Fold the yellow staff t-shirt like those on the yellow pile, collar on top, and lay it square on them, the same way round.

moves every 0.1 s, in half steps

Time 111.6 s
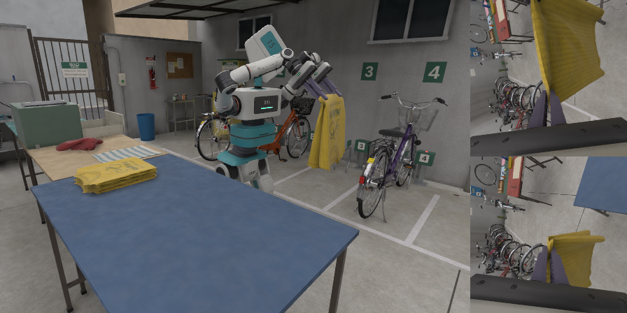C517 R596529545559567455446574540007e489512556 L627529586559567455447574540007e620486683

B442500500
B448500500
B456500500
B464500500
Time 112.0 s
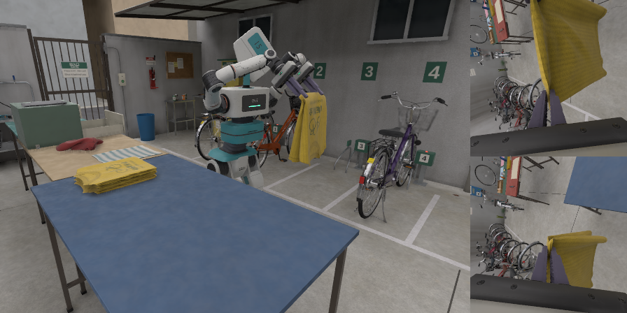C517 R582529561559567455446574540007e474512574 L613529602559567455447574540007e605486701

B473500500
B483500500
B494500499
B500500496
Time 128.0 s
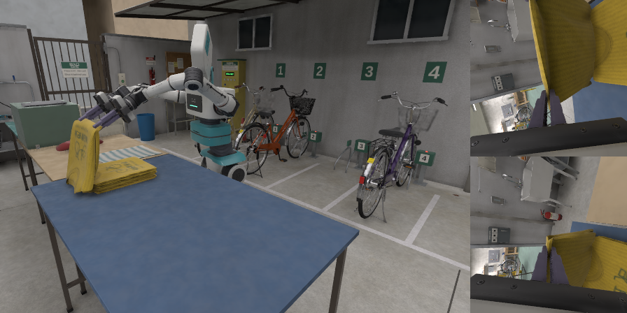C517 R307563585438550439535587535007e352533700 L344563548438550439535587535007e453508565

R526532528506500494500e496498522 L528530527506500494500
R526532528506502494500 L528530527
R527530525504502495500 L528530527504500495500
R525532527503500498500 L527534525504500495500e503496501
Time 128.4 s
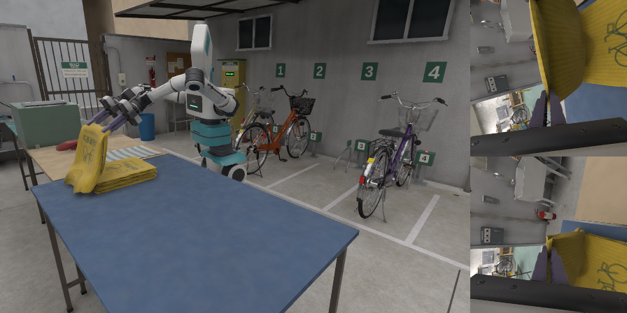C517 R313570591440554441538584538007e351534705 L350570554440554441538584538007e455509564

R525532527505500497500 L526534524504500495500
R525532527504500495500 L526532524504500495500
R524530525504500495500 L526532524
R524530525 L524532525502500496500
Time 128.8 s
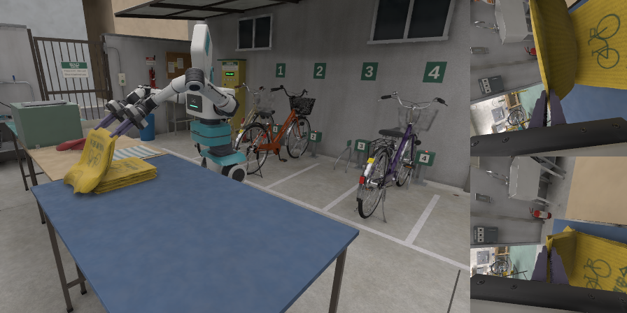C517 R319577596441557442540582540007e350536709 L355578559441556442540583539007e455509564

R524530525503500498500 L526530524504500495500
R523530523504500495500 L526530524504500495500
R522528522504500495500 L523528520504498495500
R522528522505500497500 L522528522
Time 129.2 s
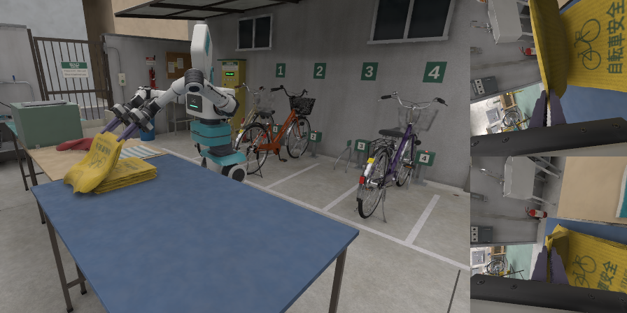C517 R324584601443560444542580542007e349538713 L361584564443560444543580542007e454510563

R520526523 L522526522503500498500e497500502
R521526520502500496500 L521526520504500495500
R519524518504500495500 L519524518504500495500
R517524518 L518522517
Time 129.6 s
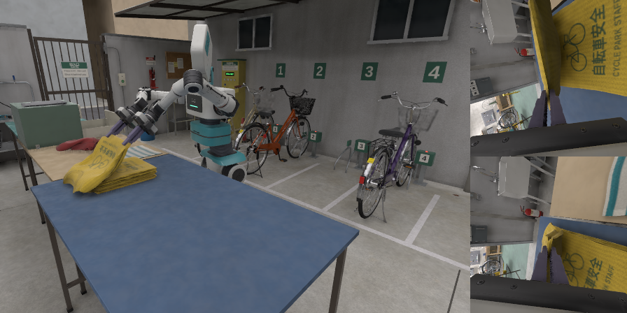C517 R328589606445562445544578544007e349540715 L365589569444562445544578544007e453511563

R517520518503502498500 L517520515503500498500
R516518516 L516520516502500496500
R514518514502500496500e500498507 L514518514502500496500
R512518514 L513516513
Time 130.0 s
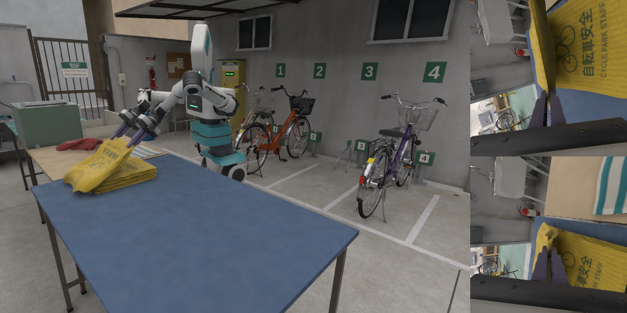C517 R332594609445564446545577545007e348541717 L368594572445564446546577545007e452512563

R511514512503500498500 L512514511503500498500
R509512511 L511514509
R506506506 L506508506
R502502503
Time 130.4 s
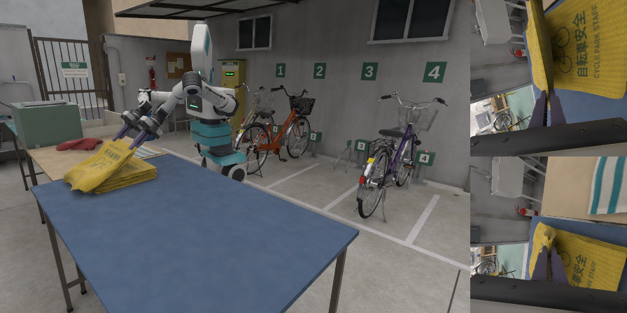C517 R333596611446565447546576546007e348541718 L370596574445565447546576546007e452513563

hold
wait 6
R504506502499500498500 L505506504499500498500
R507510507 L509510506
R509514511501502497500 L511514509501498497500
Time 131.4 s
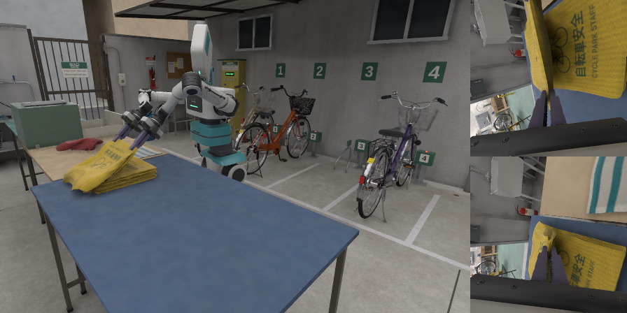C517 R334597611446565447546576546007e348542719 L371597574446565447547576545007e451514563

R512518511 L512516511502498496500
R515520512503500498500 L513520513
R516522513503500498500 L516522513503500498500
R518524517503500498500 L518524517e492506503
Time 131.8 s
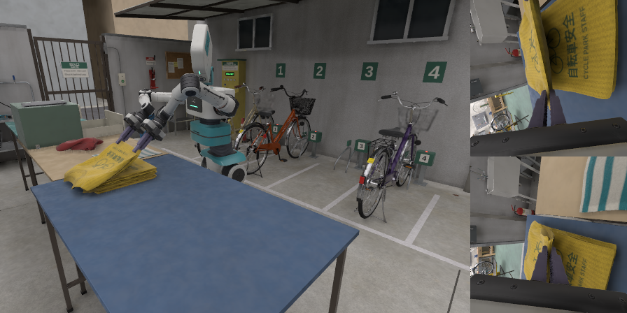C517 R337601614447567448548574547007e348544719 L374601577447567448548574547007e450516563

R519526518502500496500 L518524517502500496500e490502507
R519526518502500496500 L519524518502500496500
R519526518505500497500 L519526518502500496500
R519526518505500497500 L519528518504500495500
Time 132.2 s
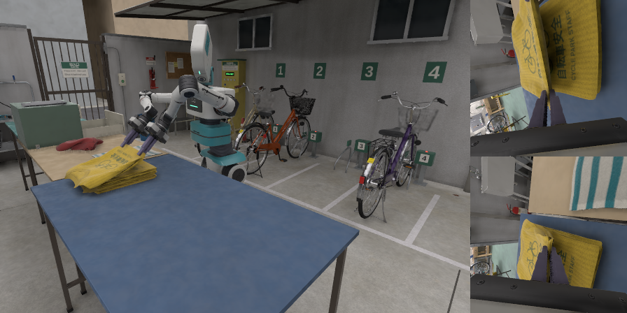C517 R341606617448569449549572548007e348546720 L377606580449569449549573548007e447517565

R519528518504500495500 L521528520504500495500
R519528521 L521528520505500497500
R519526521503500498500 L521528520505500497500
R519526518505500497500 L519526518504500495500
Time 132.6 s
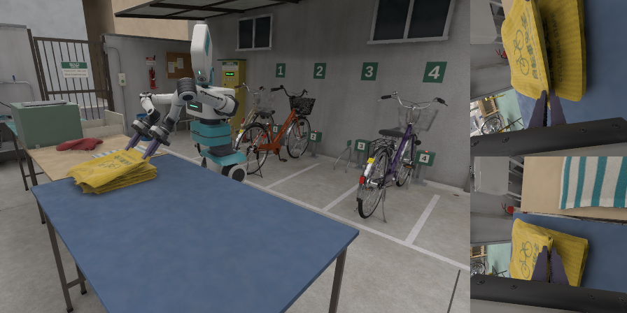C517 R345612622450571451551570550007e348549722 L382612585450572451551570550007e445521565

R518524517504500495500 L519524518502500496500
R519522518e501502504 L519522518
R517520518503500498500 L518520517503500498500
R514518514 L516518513
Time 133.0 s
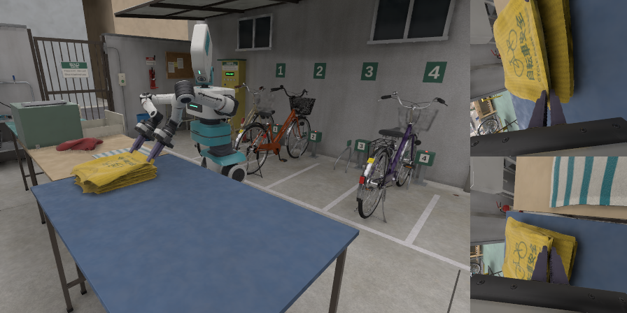C517 R349617625452573452552568552007e348550723 L386617589452573452552568551007e443524565

R514518514 L513516513
R512514514501500497500 L511514512501500497500
R509510511 L509510511
R506506506502500499500 L506506506
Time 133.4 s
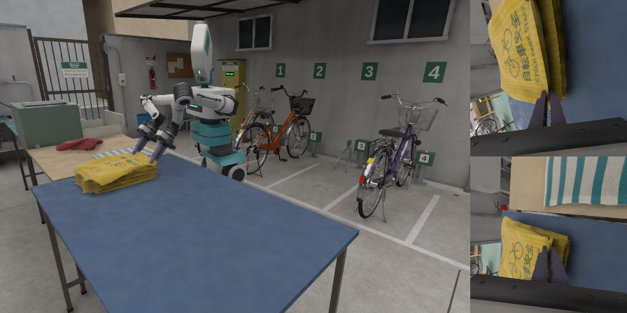C517 R352621628453574453553567552007e349552724 L388621591453574453553567552007e441526566

hold
hold
hold
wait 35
R500502500500500500511 L503504501502500499511
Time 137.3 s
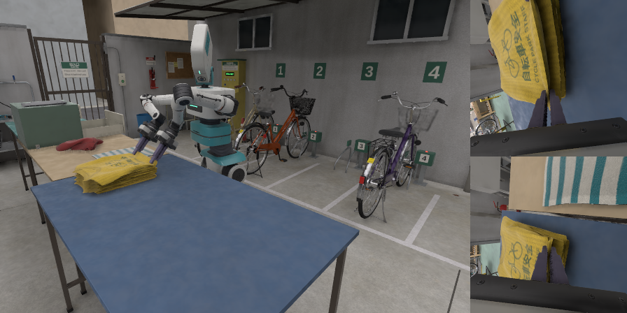C517 R352621629453574453553567552007e349552724 L389621592453574452553567552007e440526567

hold
hold
hold
hold
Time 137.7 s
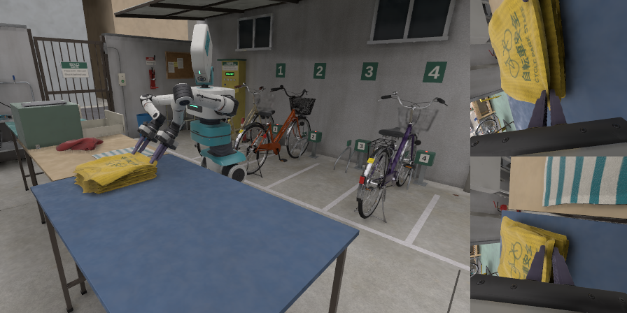C517 R353621629453574453553567552018e349552724 L389621592452574453553567552007e441526566

hold
hold
hold
R500500500500500500510 L500500500502500499510
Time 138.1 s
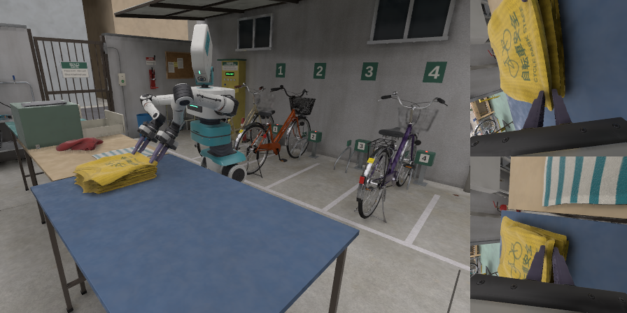C517 R353621629453575453553567552018e349552724 L389621592453574453553567552027e441526566

hold
hold
hold
hold
hold
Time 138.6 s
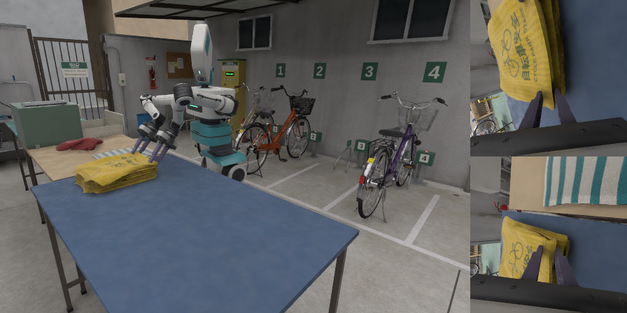C517 R352621628452574453553567552028e349552724 L389621592453575453554566552028e441526566

R501502502
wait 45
R501502502500500500503
R506502506 L503500505
R511500512502500499504 L509500511500500500504e492496513
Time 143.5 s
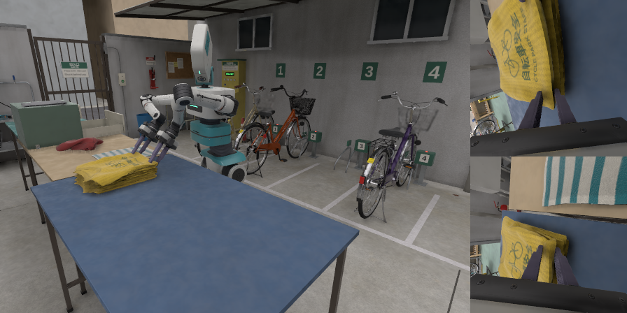C517 R354621630453575453553567553032e349552724 L390621592453575453553566552028e441526566

R516496516 L517496518
R518486517500502500504 L521488520500500500508
R521478520 L523480520
R522470522500500500506 L522470519500500500506
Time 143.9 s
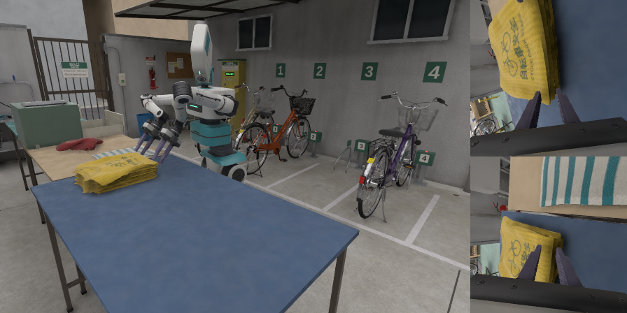C517 R358618634453575454553566552042e349552726 L394618597453575453553566552042e440524568

R519458518504500495500 L518456519505500497500
R514452514507500493500 L514452514509500492500
R507470507 L507470507
R501490502
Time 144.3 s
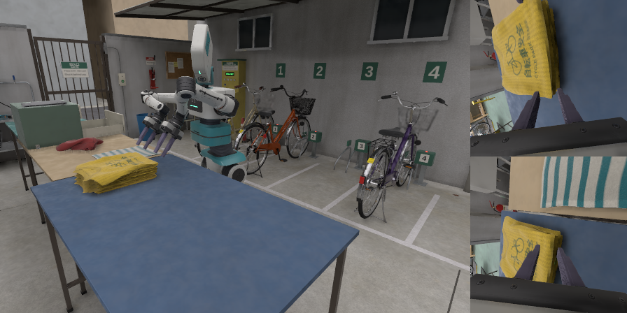C517 R360610636455578456555563554042e349546728 L397610599455578457556562555042e444518567

hold
hold
hold
hold
R500502500 L500502500
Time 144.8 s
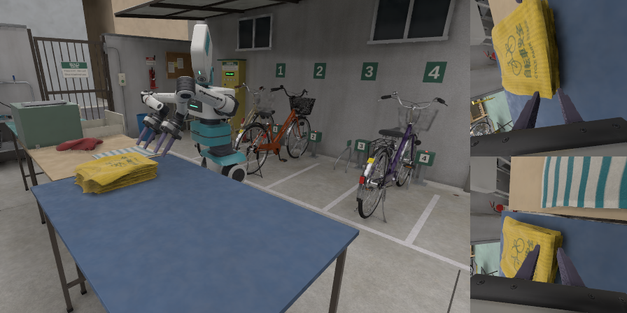C517 R360610636455578456555563554042e349546727 L397610599455578456556562555042e444518567

hold
hold
R499500498502500499504 L499500498500500500504
R498494497 L496494498502500499500
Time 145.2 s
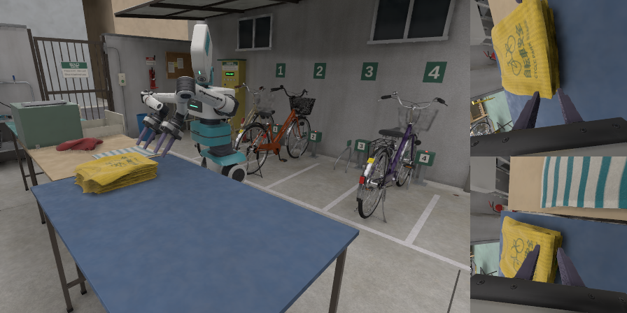C517 R360610636455578457556562555044e349546727 L396610599456578456556562555042e444518567

R493482493502500499513 L494484494503500498513
R488470489504500495500e500470500 L489470488504500495500
R483458485506500494514 L483456482506500494514
R478446481507500493500 L479444480507500493500
